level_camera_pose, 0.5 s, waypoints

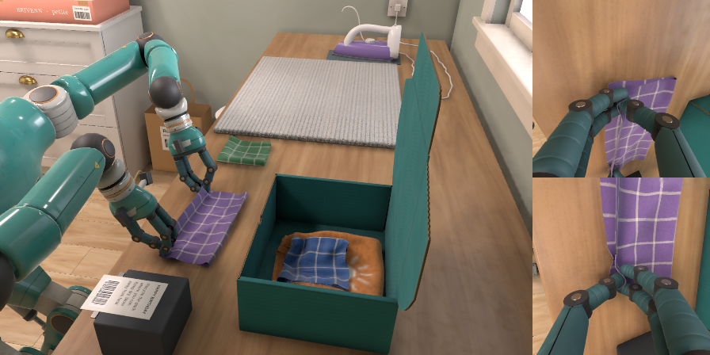R -205 596 712, 39 92 8, 91 -37 -20, 0, tips 0 -4 145, 12 6 148, -12 -1 146. L -149 598 928, 33 92 -23, 91 -37 -20, 0, tips 0 3 144, 12 0 146, -12 -3 147. Base. Camera 1382, 0 53 85, 100 0 0
R449649428539592508591463480000t500500500i500500500m500500500 L463650482533592477591463480000t500500500i500500500m500500500 B500500500

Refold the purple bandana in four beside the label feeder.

R450649428541591508590461480000t500530479i500473484m500478486 L464650482536590476590460481000t500472481i500522486m500525485 B501500500
